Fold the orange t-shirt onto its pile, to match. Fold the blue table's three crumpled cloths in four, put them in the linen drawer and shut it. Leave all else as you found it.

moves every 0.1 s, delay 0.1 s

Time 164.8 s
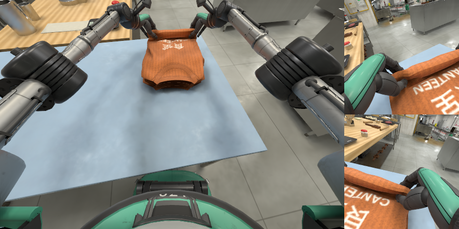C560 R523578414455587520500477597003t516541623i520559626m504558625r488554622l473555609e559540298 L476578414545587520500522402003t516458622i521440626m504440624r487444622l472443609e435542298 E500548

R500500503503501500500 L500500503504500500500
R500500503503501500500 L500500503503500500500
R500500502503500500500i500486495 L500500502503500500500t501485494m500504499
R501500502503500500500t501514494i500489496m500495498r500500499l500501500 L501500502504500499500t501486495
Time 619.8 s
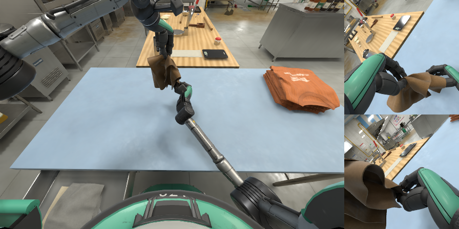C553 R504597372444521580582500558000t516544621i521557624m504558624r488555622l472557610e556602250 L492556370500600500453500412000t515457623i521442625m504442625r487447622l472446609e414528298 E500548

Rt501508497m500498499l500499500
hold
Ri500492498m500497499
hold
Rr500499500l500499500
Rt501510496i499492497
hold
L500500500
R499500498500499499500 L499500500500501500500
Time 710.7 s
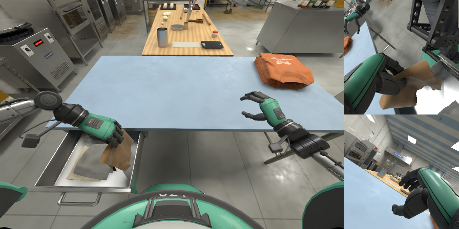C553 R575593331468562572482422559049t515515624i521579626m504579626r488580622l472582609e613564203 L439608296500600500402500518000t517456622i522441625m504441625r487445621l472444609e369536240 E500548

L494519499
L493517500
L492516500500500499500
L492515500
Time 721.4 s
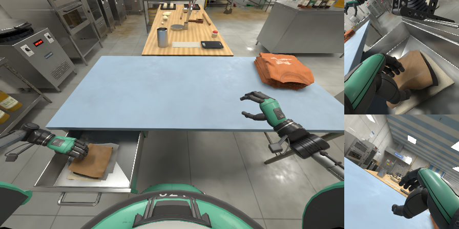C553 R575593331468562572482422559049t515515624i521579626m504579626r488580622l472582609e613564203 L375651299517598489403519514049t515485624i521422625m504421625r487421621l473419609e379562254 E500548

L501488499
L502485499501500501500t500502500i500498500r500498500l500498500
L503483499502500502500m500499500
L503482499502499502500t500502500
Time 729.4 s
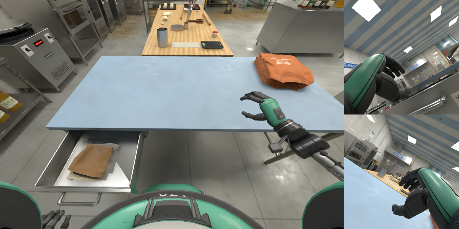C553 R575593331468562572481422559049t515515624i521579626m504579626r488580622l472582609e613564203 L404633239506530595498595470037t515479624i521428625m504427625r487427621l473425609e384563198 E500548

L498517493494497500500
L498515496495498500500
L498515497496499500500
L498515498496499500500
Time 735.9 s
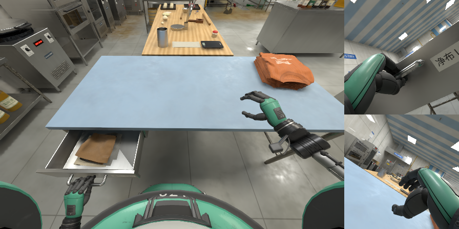C553 R575592331468562572482422559049t515515624i521579626m504579626r488580622l472582609e613564203 L403654275502543590499590457000t515453621i521450625m505455622r488457620l473439609e388576208 E500548

L498498525
L498498526
L498498526
L498498525
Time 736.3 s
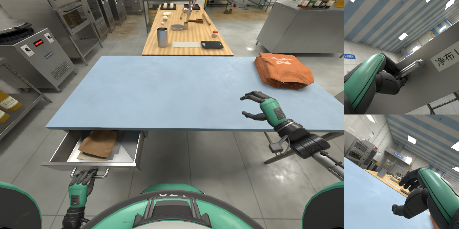C553 R575592331468562572482422559049t515515624i521579626m504579626r488580622l472582609e613564203 L403654283502543590499590457000t515453621i521450625m505455622r488457620l473439609e388577210 E500548

L498498524
L498498524
L498498524
L498498523
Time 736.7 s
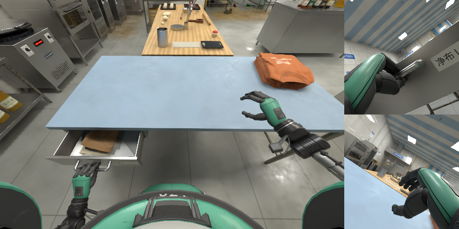C553 R575592331468562572482422559049t515515624i521579626m504579626r488580622l472582609e613564203 L403654291502543590499590457000t515453621i521450625m505455622r488457620l473439609e389579212 E500548

L498498522i499515493
L498498521
L498498520
L498498519
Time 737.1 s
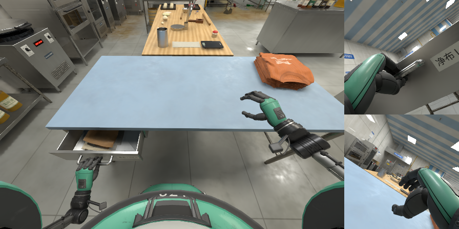C553 R575592331468562572482422559049t515515624i521579626m504579626r488580622l472582609e613564203 L403654297502543590500590457000t515453621i521450625m505455622r488457620l473439609e389580214 E500548

L498498517
L498498516
L498498515
L498498514
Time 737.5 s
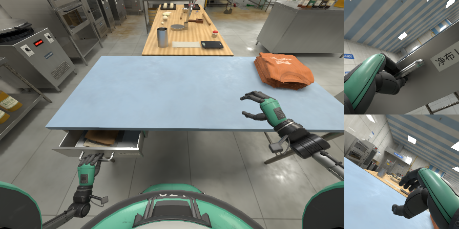C553 R575592331468562572482422559049t515515624i521579626m504579626r488580622l472582609e613564203 L403654301502543590500590457000t515453621i521450625m505455622r488457620l473439609e389581216 E500548

L498498512
L498498510
L498498509
hold
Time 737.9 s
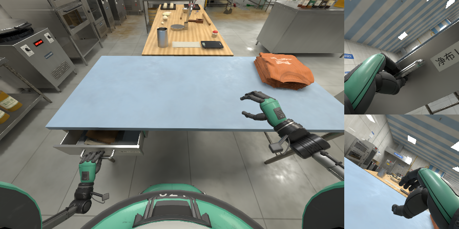C553 R575592331468562572482422559049t515515624i521579626m504579626r488580622l472582609e613564203 L403654303502543590500590457000t515453621i521450625m505455622r488457620l473439609e390581216 E500548

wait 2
L498498507
L498498508
L498498509
L498498511
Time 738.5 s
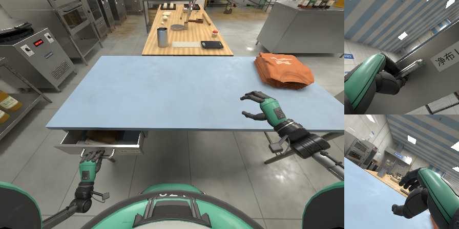C553 R575592331468562572482422559049t515515624i521579626m504579626r488580622l472582609e613564203 L403654304502543590500590457000t515453621i521450625m505455622r488457620l473439609e390582217 E500548

L498499512
L498499514
L498498514
L498498515
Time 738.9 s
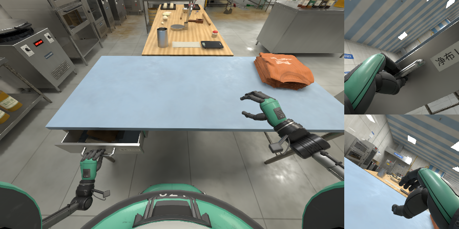C553 R575592331468562572482422559049t515515624i521579626m504579626r488580622l472582609e613564203 L403654306502543590500590457000t515453621i521450625m505455623r488457620l473439609e390582218 E500548

L498498517e500502510
L498498518
L498498518
L498499518
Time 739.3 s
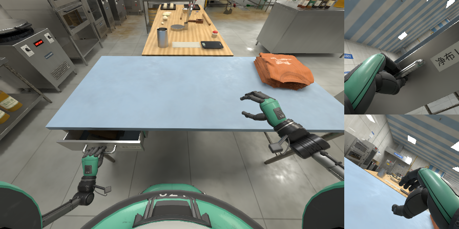C553 R575593331468562572482422559049t515515624i521579626m504579626r488580622l472582609e613564203 L403654311502543590500590457000t515453621i521450625m505455622r488457620l473439609e391583221 E500548

L498498519
L498498519
L498498519
L498498519
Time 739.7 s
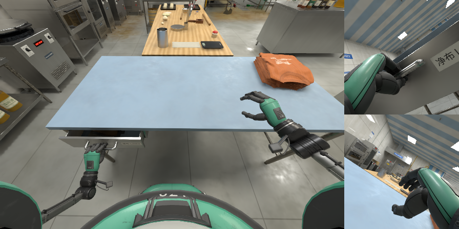C553 R575593331468562572482422559049t515515624i521579626m504579626r488580622l472582609e613564204 L403654315501543590500590457000t515453621i521450625m505455622r488457620l473439609e391584222 E500548

L498498519
L498498518
L498498518
L498499517
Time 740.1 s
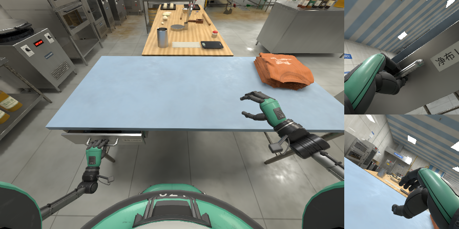C553 R575593331468562572482422559049t515515624i521579626m504579626r488580622l472582609e613564203 L404654321502543590500590457000t515453621i521450625m505455622r488457620l473439609e393586225 E500548

L498499517
L498498516
L498498515
L498499514
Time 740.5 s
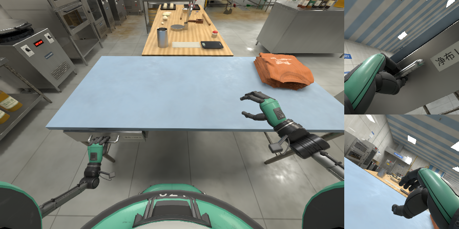C553 R575593331468562572482422559049t515515624i521579626m504579626r488580622l472582609e613564203 L404654325501543590500590457000t515453621i521450625m505455622r488457620l473439609e394587228 E500548

L497499512
L497498511
L498498510
hold
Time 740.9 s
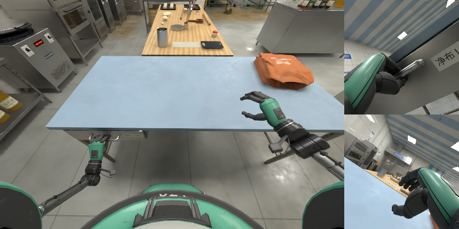C553 R575593331468562572482422559049t515515624i521579626m504579626r488580622l472582609e612564204 L404654328502543590500590457000t515453621i521451625m505455622r488457620l473439609e394588229 E500548

hold
hold
L497499507
L497499505
L498499502
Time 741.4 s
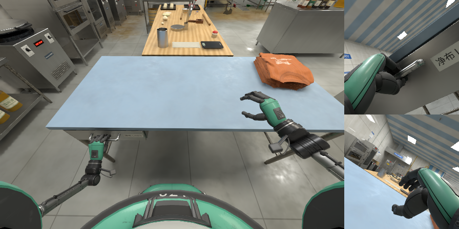C553 R575593331468562572482422559049t515515624i521579626m504579626r488580622l472582609e613564203 L404654327501543590500590457000t515453621i521450625m505455623r488457620l473439609e394588229 E500548

L498498499
L498498497
L499499496
Lt503486494i499511495m500499500r500497500
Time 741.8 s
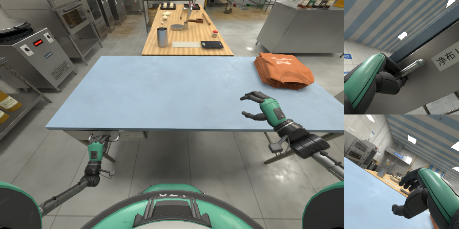C553 R575593331468562572481422559049t515515624i521579626m504579626r488580622l472582609e613564203 L403654326501542591500591458000t515452621i521449625m505455623r488457620l473439609e394587227 E500548

Lt501500500i500502498m500493502r499492501l500501501
Lt500510503i500495500m499491502r499491501
Lt500512504m499491503r499489502
Lt500514504m499492503r500493501
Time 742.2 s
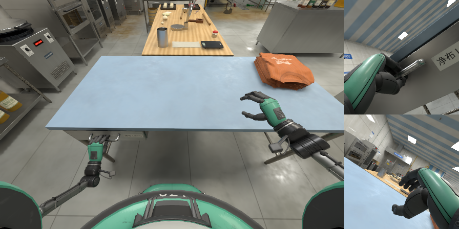C553 R575593331468562572481422559049t515515624i521579626m504579626r488580622l472582609e613564203 L403654326501542591500591458000t516454621i522444626m505450623r487449621l472440610e394587227 E500548

Lt499510502i500498500m500494501r500494500l500499500
L500500499t500504500i500498500m500496500r500496500l500498500
L500500498t500501500
Lt500502500i500497500m500496500r500496500l500497500
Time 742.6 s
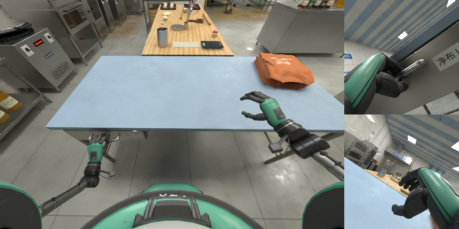C553 R575593331468562572482422559049t515515624i521579626m504579626r488580622l472582609e613564203 L403654325501542591500591458010t515466625i521442625m504442625r487441622l472439610e394587227 E500548

L500499498t500501500r500498500
Lt500504500i500495500m500496500r500496500l500496500
L500500498t500502500i500498500m500498500r500498500l500498500
Lt500505500i500495500m500496500r500495500l500495500
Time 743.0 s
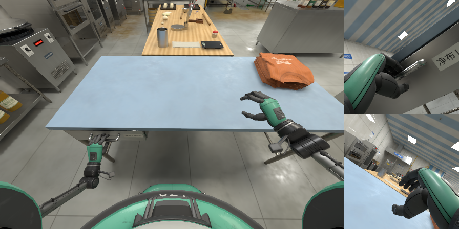C553 R575593331468562572482422559049t515515624i521579626m504579626r488580622l472582609e613564203 L403654325501542591500591458017t515469625i521438625m504437625r487437622l472435610e393587226 E500548

L500500498t500502500i500498500m500498500r500498500l500498500
Lt500505500i500495500m500495500r500495500l500495500
L500499498t500502500i500498500m500498500r500498500l500498500
Lt500505500i500495500m500495500r500495500l500495500
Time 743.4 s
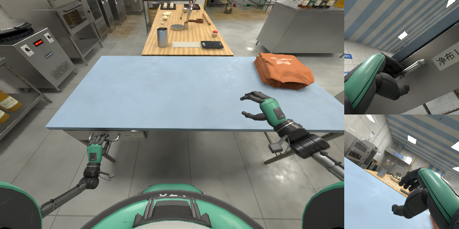C553 R575593331468562572482422559049t515515624i521579626m504579626r488580622l472582609e613564203 L403654324501542591500591458026t515474625i521433625m504433625r487432622l472430610e393587226 E500548

L500500498t500502500i500498500m500498500r500499500l500498500
L500500498t500506500i500495500m500495500r500495500l500495500
L500500498m500496500
hold
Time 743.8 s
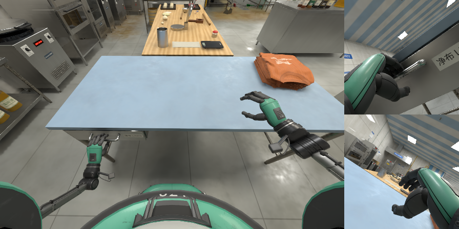C553 R575593331468562572482422559049t515515624i521579626m504579626r488580622l472582609e613564203 L403654323501542591500591458036t514479625i521428625m504428625r487427622l472425610e393586226 E500548

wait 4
L500499499
L500499497
L500499495
L499498494
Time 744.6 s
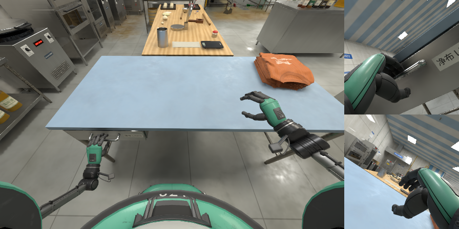C553 R575593331468562572482422559049t515515624i521579626m504579626r488580622l472582609e613564203 L403654322501542591500591458038t514480625i521427625m504427625r487426622l472425610e393586225 E500548

L499497493
L500496492
L500496490
L500495489
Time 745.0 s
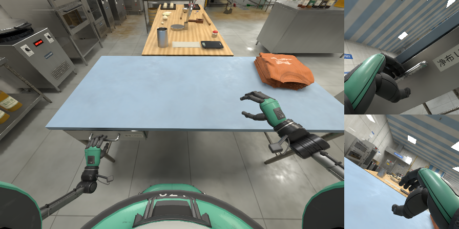C553 R575593331468562572482422559049t515515624i521579626m504579626r488580622l472582609e613564203 L403653319501542591500591458038t514480625i521427625m504427625r487426622l472425610e391584222 E500548

L500494488
L500493487e492491495
L500493486
L500492485
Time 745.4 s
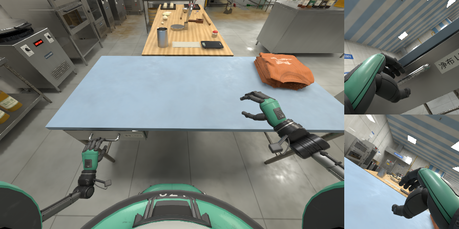C553 R575593331468562572482422559049t515515624i521579626m504579626r488580622l472582609e613564203 L403650314501542591500591458038t514480625i521427625m504427625r487426622l472425610e388580220 E500548

L500491484
L500491484t501502500i500498500m500498500r501498500l500498500
L501490484499501500500t501504500i500495500m500496500r501495500l500495500
L501489483t500501500i500498500m500499500r500498500l500498500
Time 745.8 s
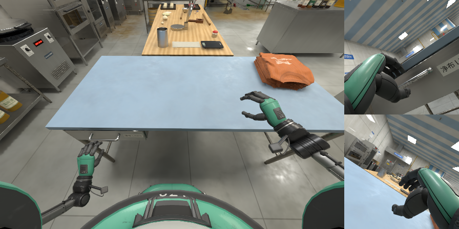C553 R575593331468562572482422559049t515515624i521579626m504579626r488580622l472582609e613564203 L403646307501543590500590457040t515481625i521426626m504426625r488425622l472424610e384575216 E500548

L502488483498501500500t500506500i500494500m500494500r500494500l501494499
L503488483498501500500t500502500i500498500m500498500r500498500l501498499
L504487483498501500500t500507500i500493500m500493500r500493500l500493500
L504486483498500500500t500502500i500499500m500499500r500499500l500499500
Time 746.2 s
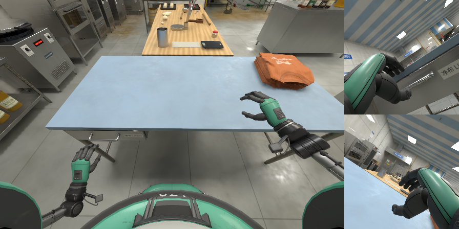C553 R575593331468562572482422559049t515515624i521579626m504579626r488580622l472582609e613564203 L404642300502545589499589455050t515485625i521421626m504421625r488420622l473418609e380567214 E500548

L504486484498500500500t500507500i500494500m500494500r500494500l500494500
L504487484498501500500t500502500i500498500m500498500r500498500l500499500
L504488485t500507500i500493500m500493500r500493500l501496500
L504488487499500500500t500502500i500498500m500498500r500498500l500498500
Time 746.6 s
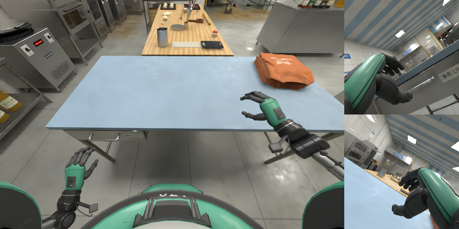C553 R575593331468562572482422559049t515515624i521579626m504579626r488580622l472582609e613564203 L405637293503548588498588452060t515490625i521416626m504416625r488415622l472413609e376561214 E500548

L504489489499500500500t500507500i500493500m500493500r500493500l500496499
L504491490499501500500t500503500i500497500m500497500r500497500l500497499
L503493492t500507500i500494500m500493500r500494500l500494498
L502494494
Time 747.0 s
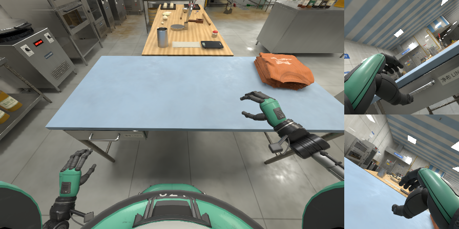C553 R575593331468562572482422559049t515515624i521579626m504579626r488580622l472582609e613564203 L407632288504550587498587450072t515496625i521410626m504410625r488409622l473409609e373554216 E500548

hold
L500499499
hold
hold
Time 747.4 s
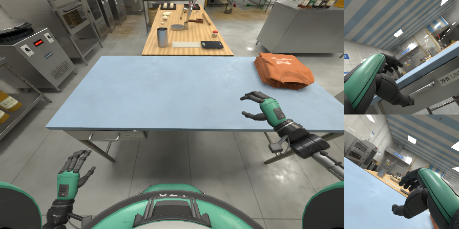C553 R575593331468562572482422559049t515515624i521579626m504579626r488580622l472582609e613564203 L408631287504550587498587450080t515501625i521406626m504406625r487406622l473406607e373553216 E500548

hold
hold
hold
hold
